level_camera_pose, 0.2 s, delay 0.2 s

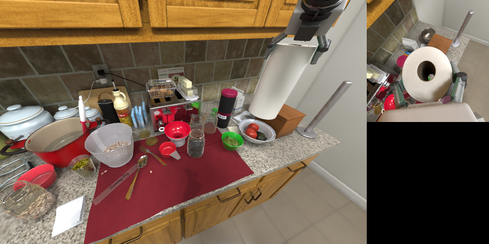R 327 78 426, 35 76 55, 84 1 -54, 105. Base. Head 23 38. Camera 1412, 0 61 79, 100 0 0
R582520357535576555584501446105 B500500500 E500500

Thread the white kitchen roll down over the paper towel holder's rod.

R581520357535576555584500445104 B556440396
